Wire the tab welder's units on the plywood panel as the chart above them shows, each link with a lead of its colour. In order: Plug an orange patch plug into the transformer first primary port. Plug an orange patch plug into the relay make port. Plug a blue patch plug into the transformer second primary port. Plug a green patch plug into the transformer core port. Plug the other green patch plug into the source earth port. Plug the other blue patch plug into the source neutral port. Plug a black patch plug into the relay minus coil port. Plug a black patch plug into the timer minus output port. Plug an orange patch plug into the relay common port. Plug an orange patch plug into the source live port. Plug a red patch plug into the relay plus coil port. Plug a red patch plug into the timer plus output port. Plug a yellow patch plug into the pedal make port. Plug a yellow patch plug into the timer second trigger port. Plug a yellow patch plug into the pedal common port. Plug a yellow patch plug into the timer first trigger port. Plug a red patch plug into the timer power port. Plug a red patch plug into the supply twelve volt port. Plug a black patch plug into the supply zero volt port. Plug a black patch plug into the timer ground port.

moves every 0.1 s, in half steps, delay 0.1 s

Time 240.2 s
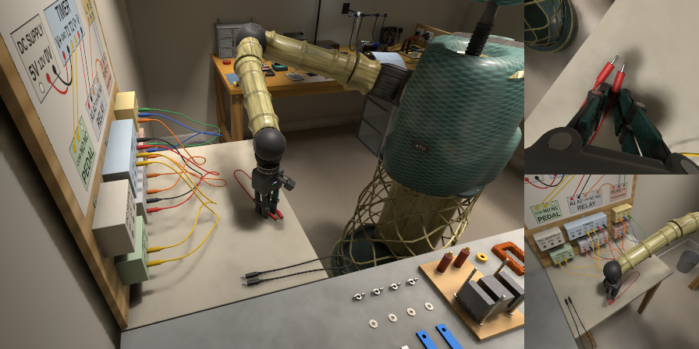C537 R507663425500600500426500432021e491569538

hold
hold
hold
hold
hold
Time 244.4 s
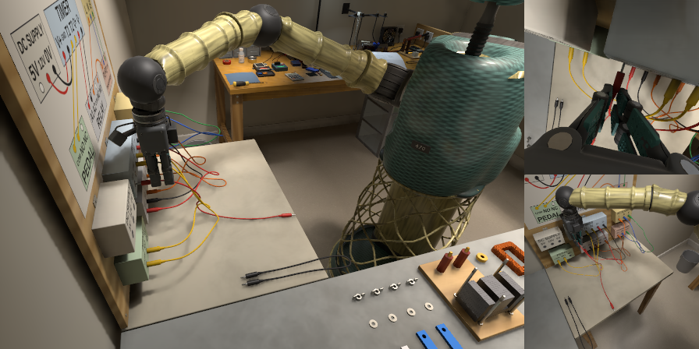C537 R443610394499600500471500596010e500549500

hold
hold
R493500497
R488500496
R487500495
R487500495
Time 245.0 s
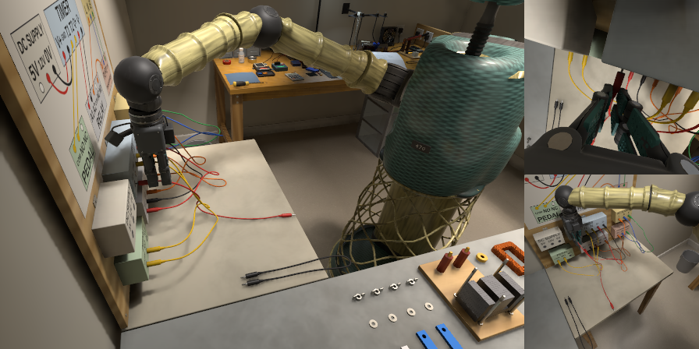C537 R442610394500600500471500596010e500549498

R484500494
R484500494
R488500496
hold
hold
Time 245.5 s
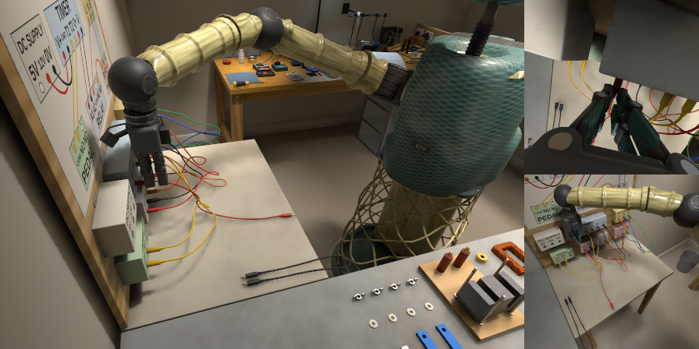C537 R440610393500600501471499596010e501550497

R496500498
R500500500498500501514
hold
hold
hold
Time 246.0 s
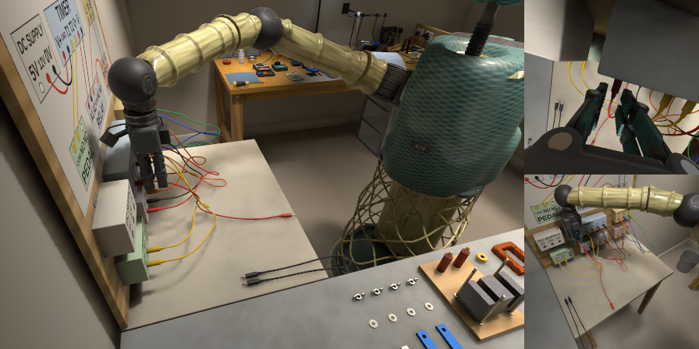C537 R440610393500600500471500596024e500550497

hold
hold
hold
R511478502e500496510
R527458508500496500500
R555458521501480502500
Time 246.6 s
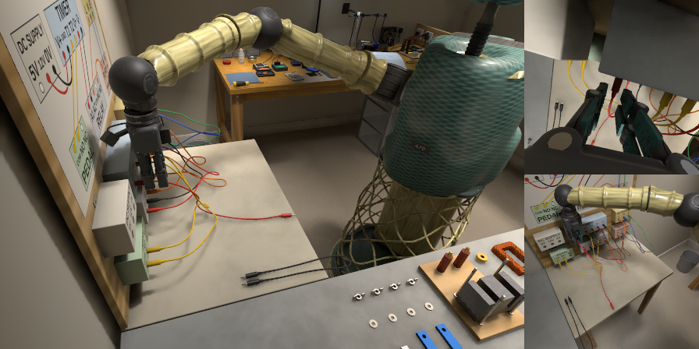C537 R441607394500600500471500596024e501548500

R582474529501460502500
R583490530500444500500e494486569
R574502527501432497500e490502560
R566512526501428497500e490508553
R567518524501428497500e491512547
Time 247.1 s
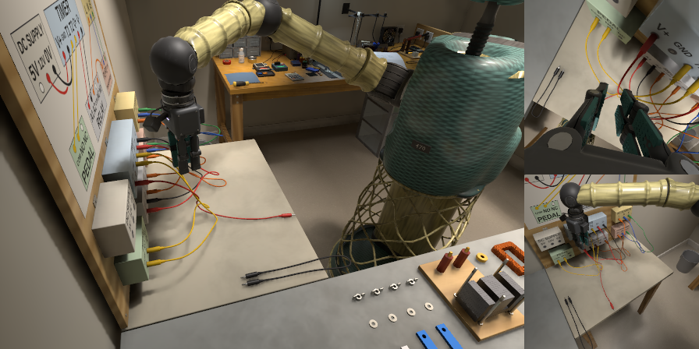C537 R461603401499600500430500572024e500544517

R566522526502428499500e490516543
R563528525502426499500e489518541
R560534525502426499500e489522537
R558538526502428499500e490524538
R557540527502428499500e489526534
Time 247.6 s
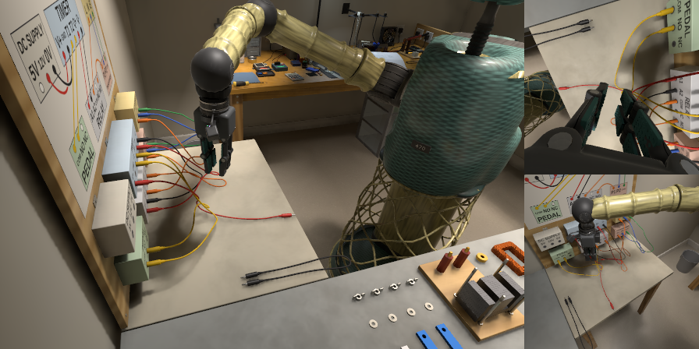C537 R478611408499600499401499511024e497549528

R554542526502428499500e489528529
R552544523501428497500e490528528
R551546521502428499540e491528523
R550548524502430499540e491528523
R549550522502428499540e490530521
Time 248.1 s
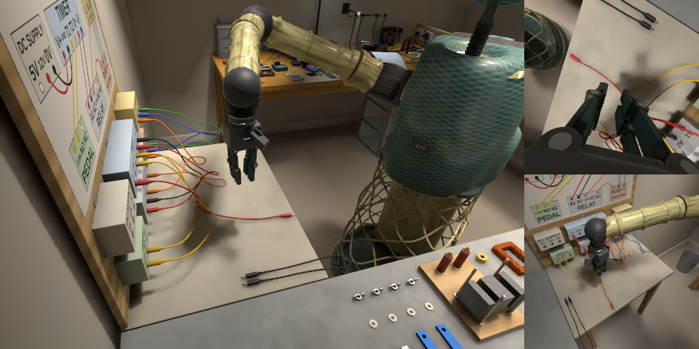C537 R493623415499600500416499445032e494556536

R546550522500428500535e491530518
R545554520500428500500e491532516
R538558517502428499500e491534508
R529564514502430499500
R520564508500434500500
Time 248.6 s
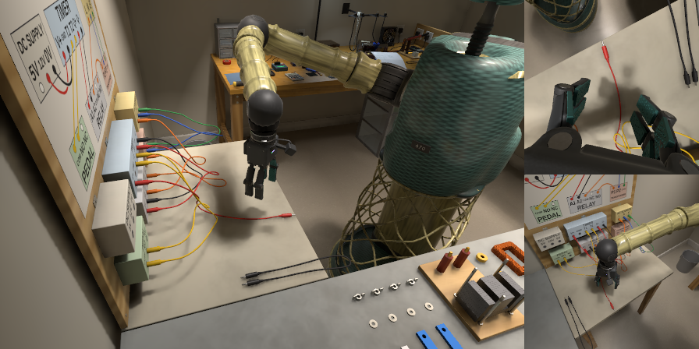C537 R504638420500600500471500404078e492565539

R509560503500438500500
R503548501500450500500e493526497
R502534499500466500500e493526497
R500516500500482500500
hold
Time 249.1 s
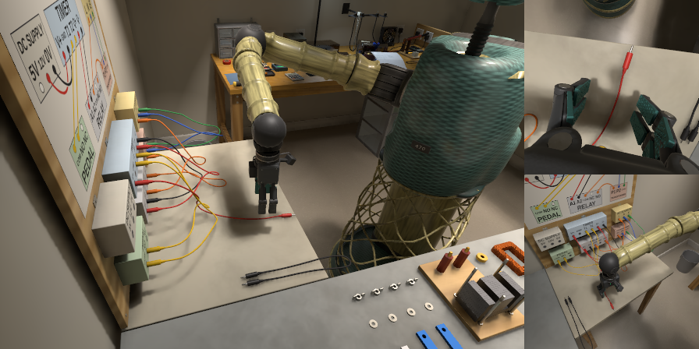C537 R506651421500600500516500401078e490571538

hold
hold
hold
R521504498500502500460
R538508496500504500460
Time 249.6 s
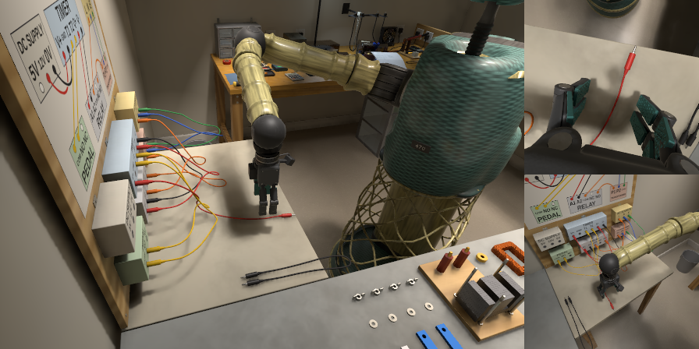C537 R507652421500600500517500401074e490571538

R553510493500504500460
R558514492500504500469
R544528494
R525538498e495518486
R511536498e494524492
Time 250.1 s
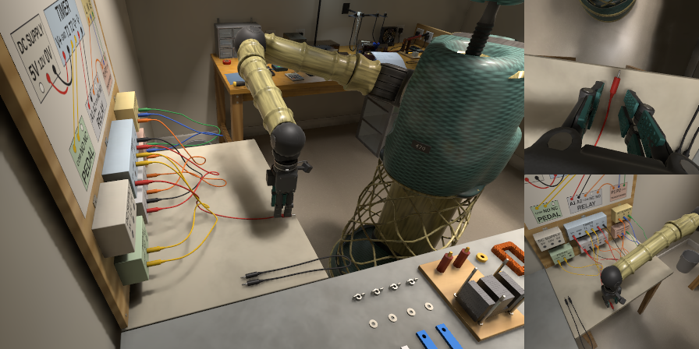C537 R519658420499600500514500401021e490571533

R504530499e497516495
R502520499
R502514499
hold
hold
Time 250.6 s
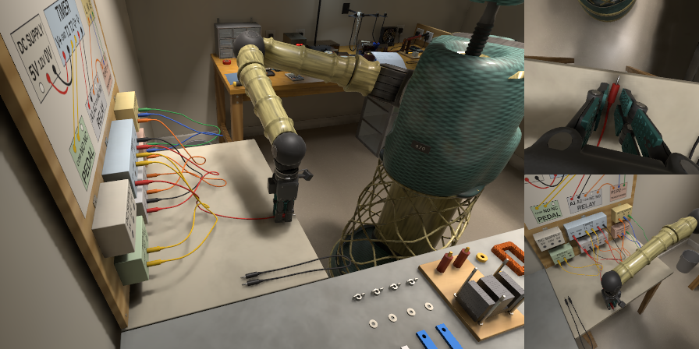C537 R519663420500600500514500401022e490573532

R500506500500502500490
R501506502500502500490
R500506500500500500481
hold
hold
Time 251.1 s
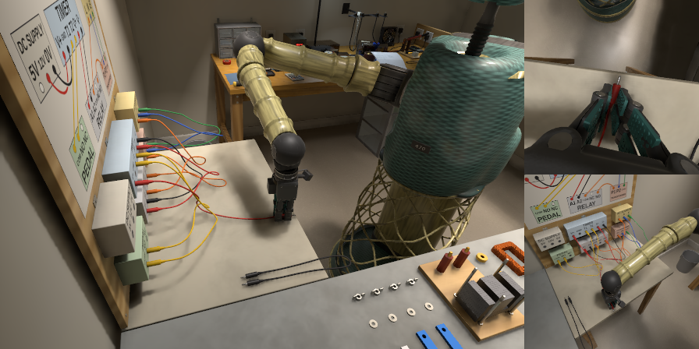C537 R519663420501600500514500401011e490573532

hold
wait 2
R497480499498512501500
R496454498498526501500
R490430492500544500500e506472506
R483424485502560499500e508468497
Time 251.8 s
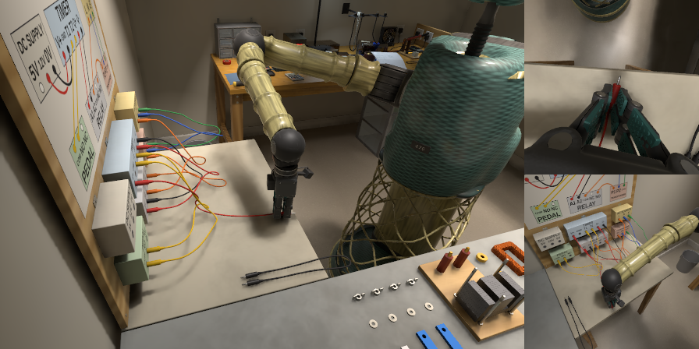C537 R518656419500600499500499400010e490569533

R472426473500568500500e509464489
R466432465500570500500e510464479
R462436458500572500500e508466473
R459440458500572500500e510466469
R458444456500572500500e512464468
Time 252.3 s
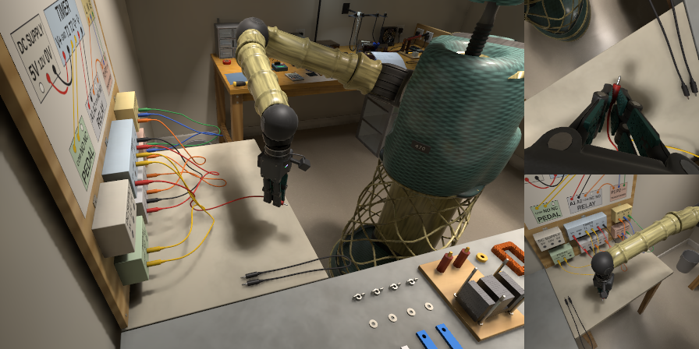C537 R510637411500600500439500421010e493560528

R458446456500572500500e513466465
R457444454498570501500e511470463
R459446453498572501500e514470459
R456446453498572501500e515468458
R456448453501570502500e517468454
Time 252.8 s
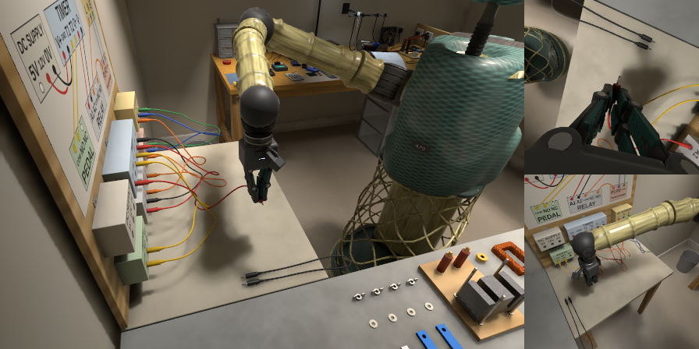C537 R497622398501600500402501478010e497551517

R456450453500572500500e518470452
R453452452498572501500e518472452
R451452453499572503500e521472449
R450456452499572503500e522476444
R449460450498572501500e523480441
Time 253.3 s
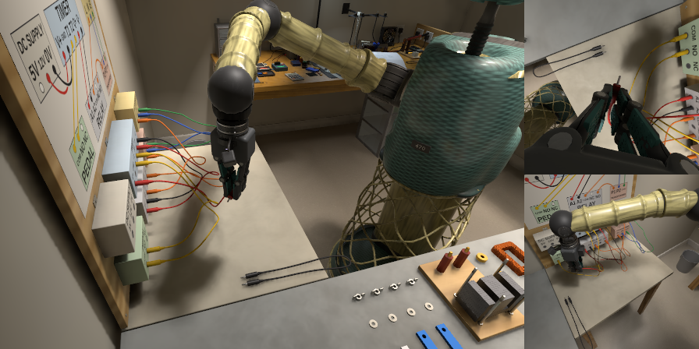C537 R484609385500600500411500545010e502544503

R445466450498570501500e521488438
R439478452499570503500e520498433
R433496454501570502500e519510429
R428522454498558501500e513524426
R424538459499542503500e509540431
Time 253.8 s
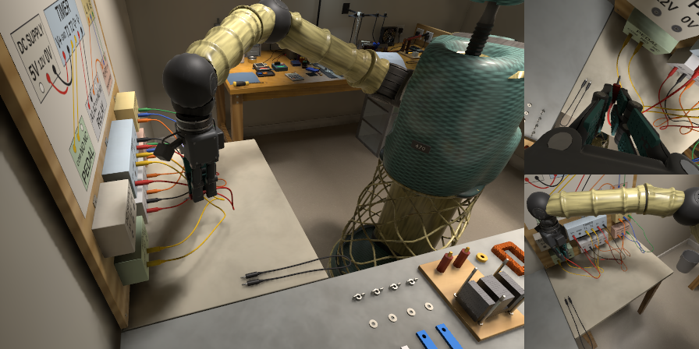C537 R467603372500600500458500591010e507545484

R435538472499522503500
R453526484
R477510494
R494504499
hold
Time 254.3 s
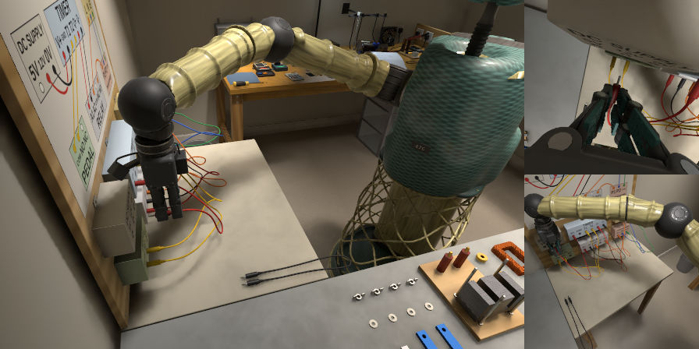C537 R454610367500600500471500596010e508552475

R502500499500500500500
R500500500
hold
hold
hold
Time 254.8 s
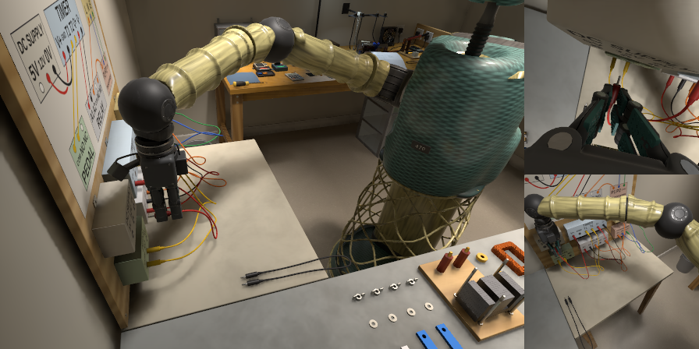C537 R454610367499600500471500596010e508552475

hold
R491498497
R480498492
R476500490
R477502491
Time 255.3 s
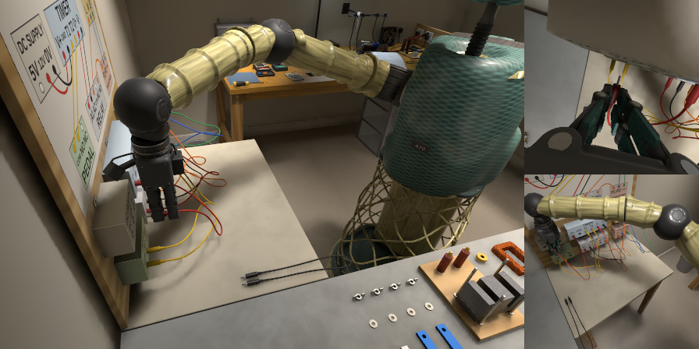C537 R451610365500600500471500596010e509554471

R484500494
R488498496
R489498498
R491500497
hold
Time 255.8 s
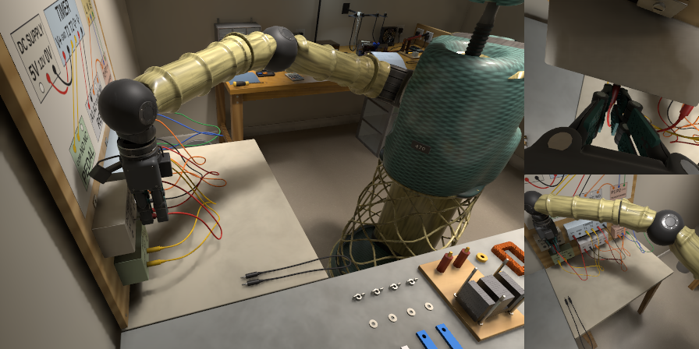C537 R447610364499600500471500596010e510557467

hold
hold
R493500497
R488500496
R485502496
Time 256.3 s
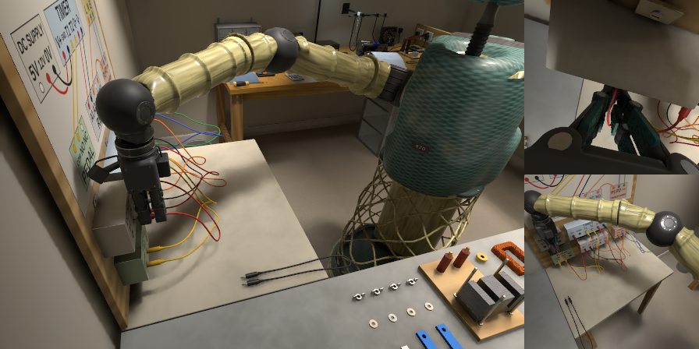C537 R446610364500600500471500596010e511558465

R488502496
R485502496
R483502497
R488502496
hold
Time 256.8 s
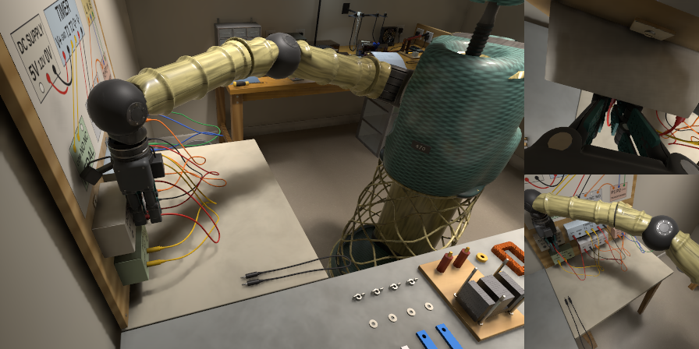C537 R444610363500600500471500596010e512560462

hold
R494502499
R500502500499500503514
hold
hold
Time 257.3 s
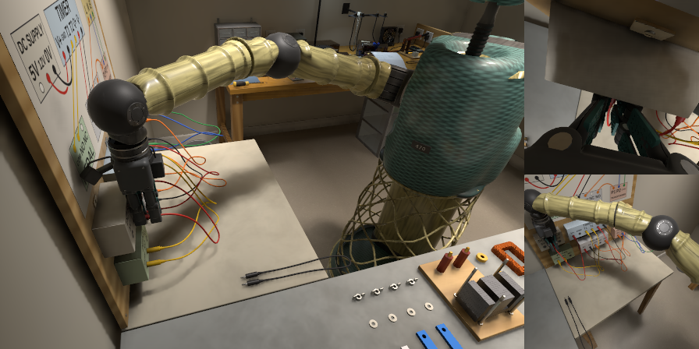C537 R444610363500600500471500596020e511559463

hold
hold
hold
hold
R511478502
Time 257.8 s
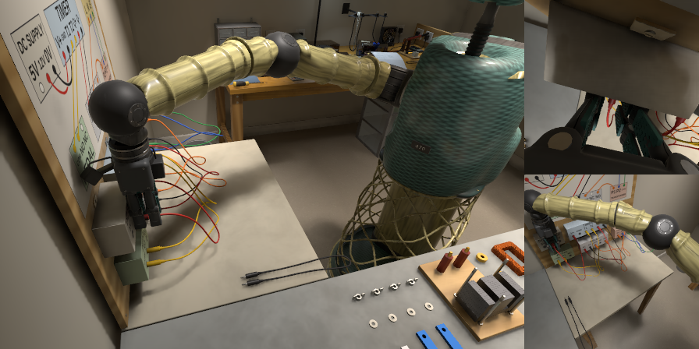C537 R444610363499600500471500596024e511559463

R525458505e497474521
R558458511
R590478519
R607492522
R614504522501498497500e489458570
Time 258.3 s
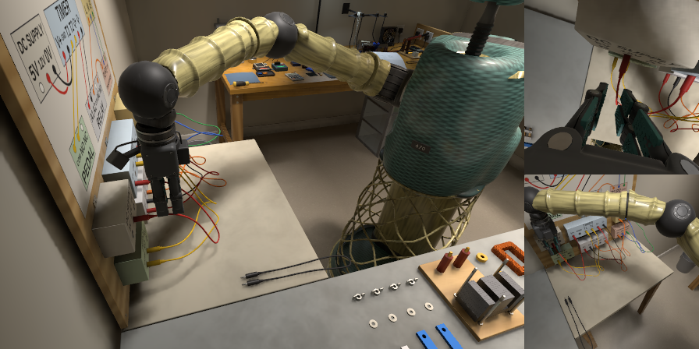C537 R462603367498600500471500596024e509545478

R613524517e489474556
R607544512e492484542
R600560509501498497500e494494526
R595572505501498497540e494502516
R586582502501498497540e493510504
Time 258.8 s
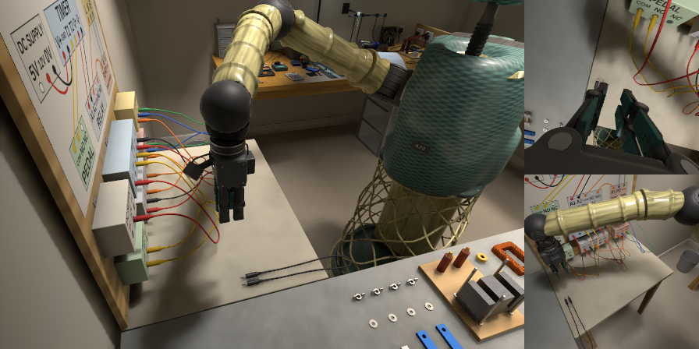C537 R490615370499600500469500595025e508541488

R579588499501498497540e492518496
R577594499501500497540e495520489
R574592498499500498500e496520483
R568588500499498498500e497522481
R556582501e495524479
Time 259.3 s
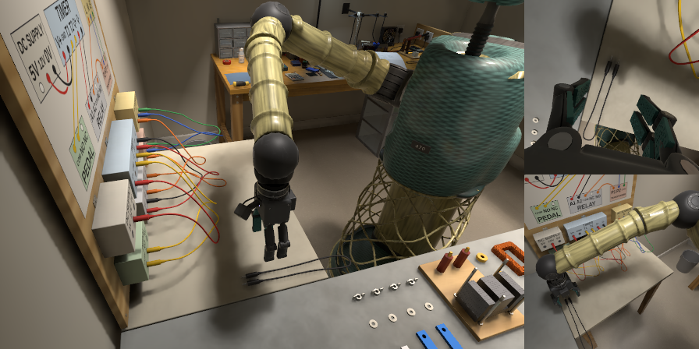C537 R511640370499600500469500595078e506546485

R534570501e495524482
R516550499e497518488
R507526500e497514492
hold
R500498500
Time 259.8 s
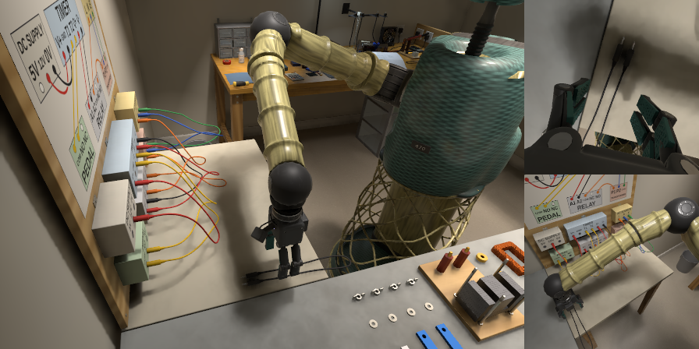C537 R516652370500600500468500595078e506550482

hold
hold
R482506502500500500460
R467516505500500500460
R472532505500500500460
R484544501500500500460
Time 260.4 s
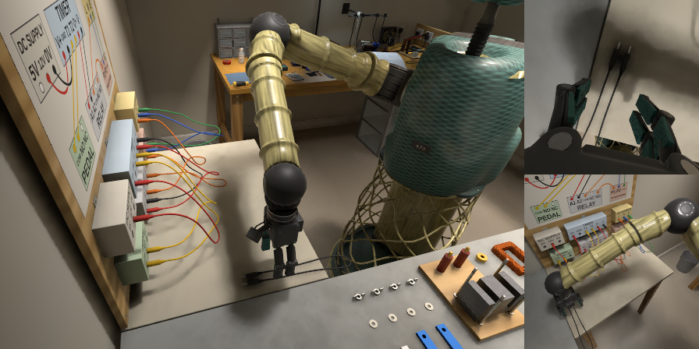C537 R511654371500600500468500595055e504552482

R496542501500500500471e493524493
R500530500e494520494
R500518500e498510497
R500510500501500502508e499506496
R502504499e499504498
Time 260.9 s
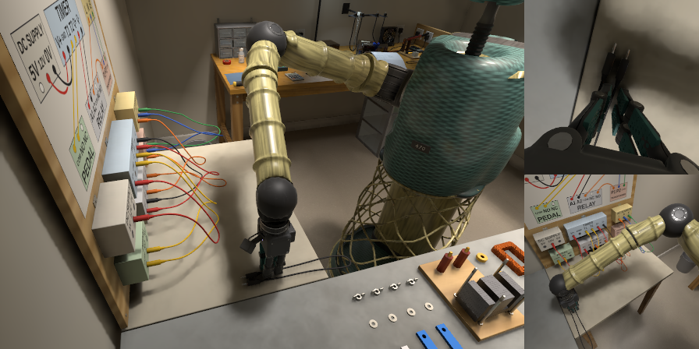C537 R510663371500600500468500595013e503556481

hold
hold
R497502499
R482502495
R469502490
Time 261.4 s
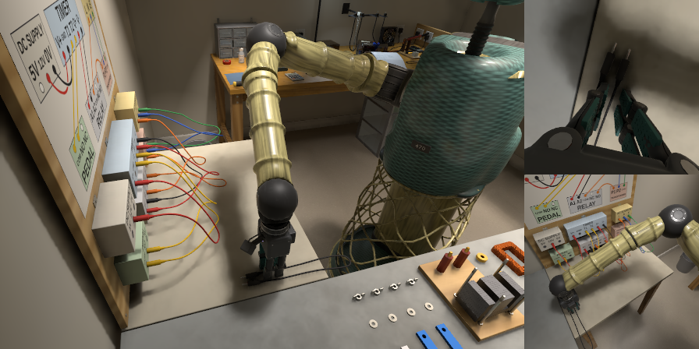C537 R509663371500600500468500595021e503557481

R476504492
hold
R497506499
hold
hold
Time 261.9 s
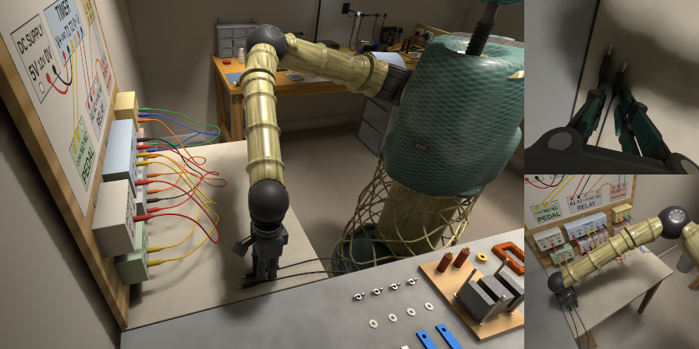C537 R505663370500600500468500595021e503558480

R498506501500500500490
R498506501498500501490
R498506501499500503490
R501504497500500500488
R501504497500500500500
hold
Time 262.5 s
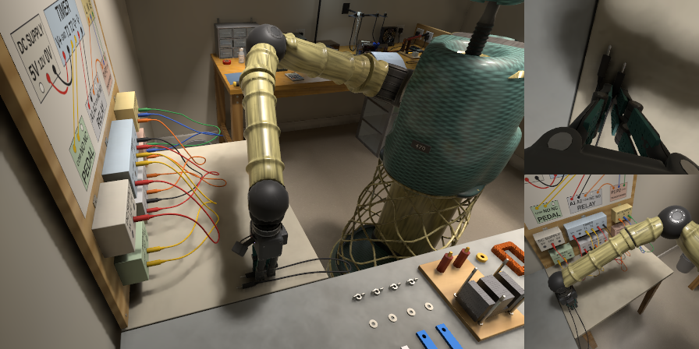C537 R505663370501600500468500595010e503558480

hold
hold
R503478501
R504446502e505474514
R496410505e505462525
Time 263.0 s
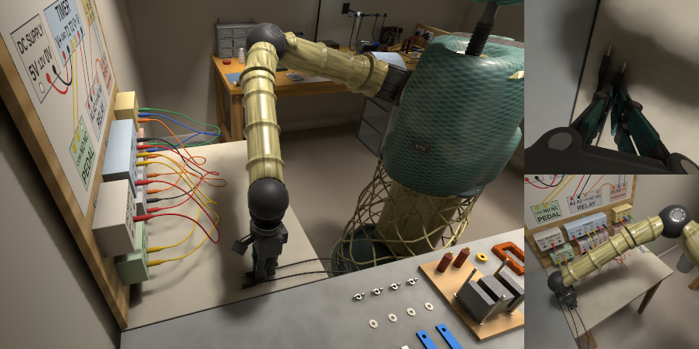C537 R505658370500600500468500595010e504555482

R483394511500502500500e506456530
R464386515e505456535
R450388519502502499500e505464535
R444392521e505468533
R437394521e506470530
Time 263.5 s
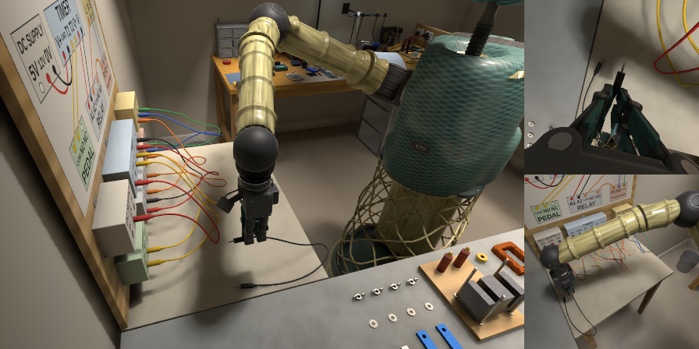C537 R495628374500600500469500595010e505544491

R432396522501502502500e505474525
R428402522e505478518
R416414518e504486509
R405436513500502500500e501500494
R401488504e495522479
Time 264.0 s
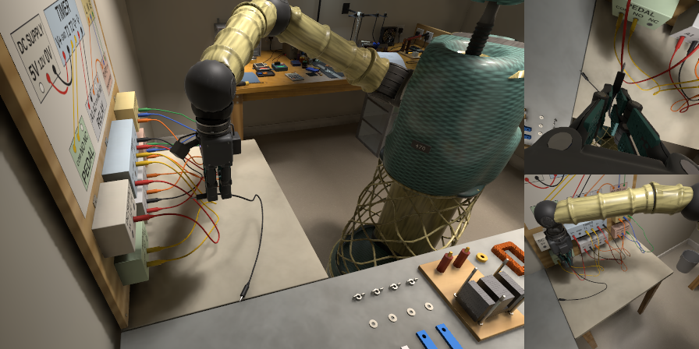C537 R473603379501600500471501596010e506540495

R406532496501502502500e490538468
R424542488e492538467
R449530486
R477514491
hold
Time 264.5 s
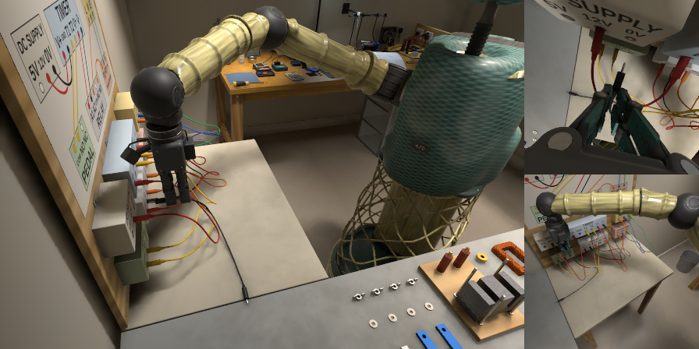C537 R456610378501600500471500596010e504548488

hold
hold
hold
hold
hold
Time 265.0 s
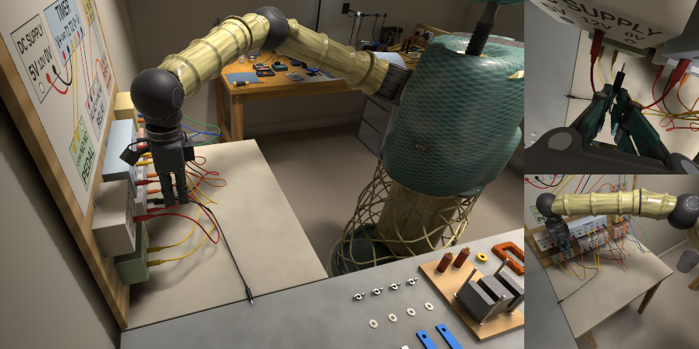C537 R456610378500600500471500596010e504548488

hold
R490500492
R481502486
R478502486
R479500490
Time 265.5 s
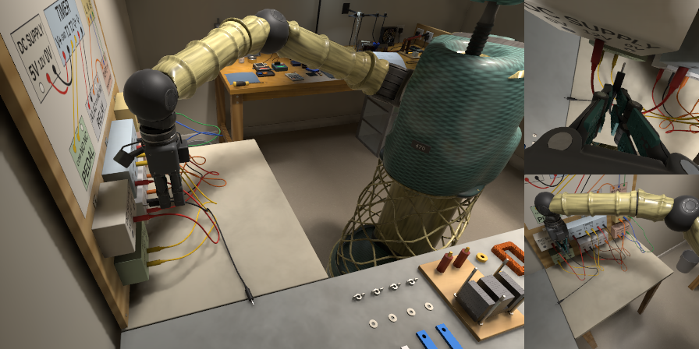C537 R452610375500600500471500596010e505550484

R482498495
R488498496
R491500497
R491500497
hold
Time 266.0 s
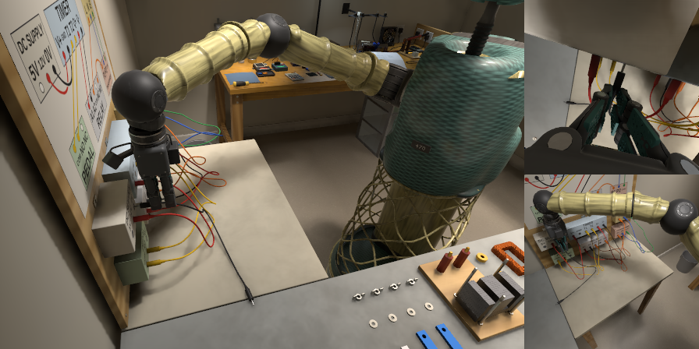C537 R448610375500600500472500596010e505551480

hold
hold
R493500497
R489500498
R486502497
R485502496
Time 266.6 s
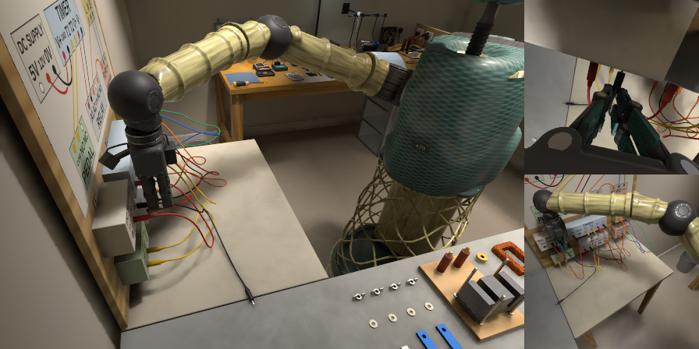C537 R447610374501600500472500596010e506552479

R485502496
R484502494
hold
hold
R494502499
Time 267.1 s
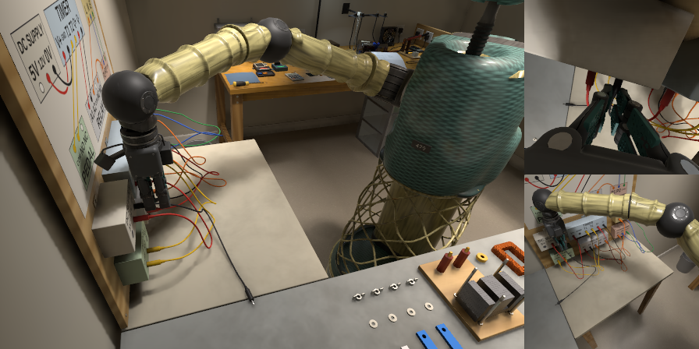C537 R446610374501600501472500596010e506553477

R500502500499498503515
hold
hold
hold
hold
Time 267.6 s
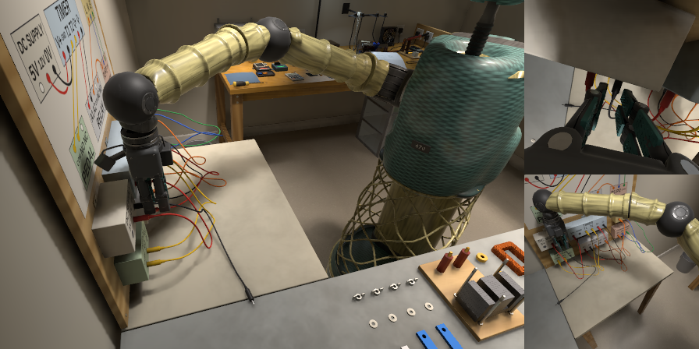C537 R446610374500600500471500596025e506553478

hold
hold
R511476502e501492509
R529456504500498500500e502478521
R566458508498482501500e499462542
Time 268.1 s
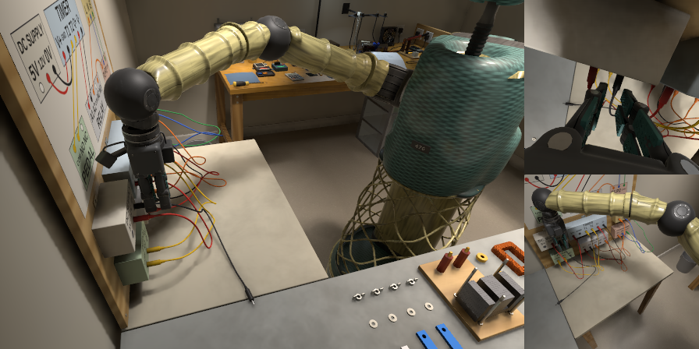C537 R449606374500600500470500595025e506550480

R600478512500464500500e496460558
R612498511500444500500e492472559
R609516508502430499500e491486547
R601544499501426497500e489504529
R589564493501424497540e485522513
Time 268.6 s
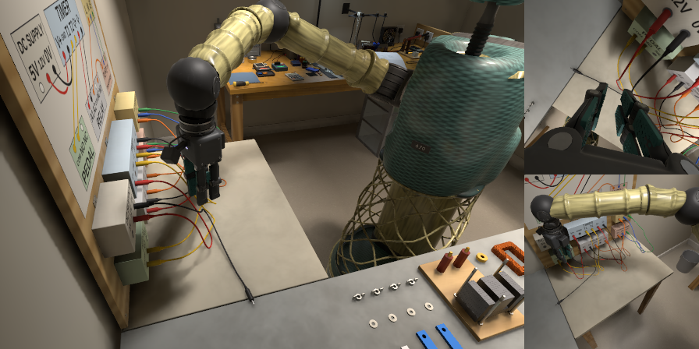C537 R476607376499600500426499567025e504544494

R573584487502424499540e483538500
R559596484502424499540e481550489
R551604482501424497539e482554483
R542606484501424497500e483556482
R528602488500428500500e484556484
